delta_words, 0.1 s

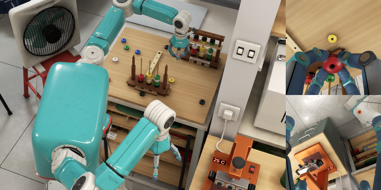R 71 1152 730, 0 100 0, 6 0 100, 126, tips 0 -73 123, 72 0 123, 0 72 123, -72 0 123. L 204 1410 1462, 0 100 0, 99 0 -13, 22, tips 0 17 123, 18 0 124, 0 -18 123, -16 0 123. Base. Camera 2349, 2 76 65, 100 -3 0

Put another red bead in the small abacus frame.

R right 0 L left 27 up 25 near 11 ccw 9 close 15t500493497i489500496m500508497r510500495 B500500500
